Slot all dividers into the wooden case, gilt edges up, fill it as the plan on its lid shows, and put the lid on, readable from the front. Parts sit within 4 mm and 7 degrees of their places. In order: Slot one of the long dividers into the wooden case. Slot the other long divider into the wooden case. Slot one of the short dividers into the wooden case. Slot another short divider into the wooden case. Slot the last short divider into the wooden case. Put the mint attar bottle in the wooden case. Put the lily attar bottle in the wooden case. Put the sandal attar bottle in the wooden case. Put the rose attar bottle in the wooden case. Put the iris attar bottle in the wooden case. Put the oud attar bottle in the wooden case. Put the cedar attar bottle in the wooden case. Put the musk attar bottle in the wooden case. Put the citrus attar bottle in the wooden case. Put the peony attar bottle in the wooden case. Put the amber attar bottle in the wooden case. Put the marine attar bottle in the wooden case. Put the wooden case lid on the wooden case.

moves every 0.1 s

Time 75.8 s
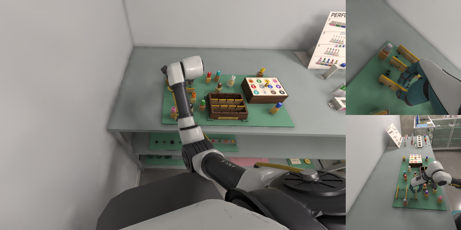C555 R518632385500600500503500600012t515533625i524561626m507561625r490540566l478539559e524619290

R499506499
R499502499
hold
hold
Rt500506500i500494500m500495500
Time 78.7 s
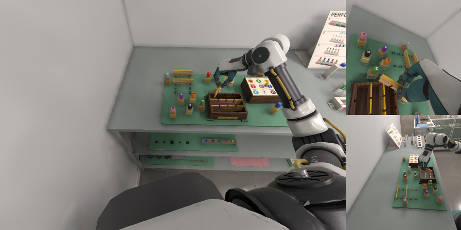C555 R558611367498600501416498554000t515540625i524554626m507555625r490542558l478542552e604592285

R533501485500480501500
R532503485500480501500
R530505486500480501500
R526508488501480501500
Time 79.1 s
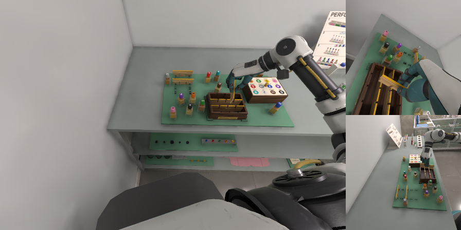C555 R571613361497600500405497530000t515540625i524554626m507555625r490542558l478542552e614577280

R520511490501480500500
R513513493500482500500
R505514496500487500500
R501511498500492500500
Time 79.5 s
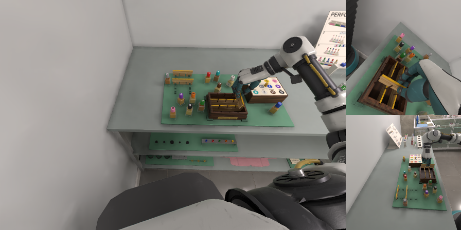C555 R576618359496600500400496506000t515540625i524554626m507555625r490542558l478542552e612580282

R499505499
R499500499
hold
hold
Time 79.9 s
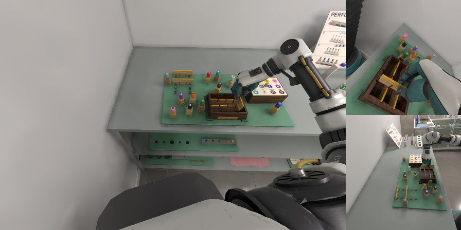C555 R577620359496600500400496503000t515540625i524554626m507555625r490542558l478542552e610582283

R499501499499502498500
R498503500497504496500
R498504500
R498503500499502498500
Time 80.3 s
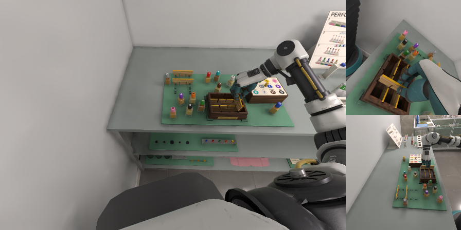C555 R577621359499600498400499507000t515540625i524554626m507555625r490542558l478542552e609585283

R499503499
R499503499
R499501500
R499500501
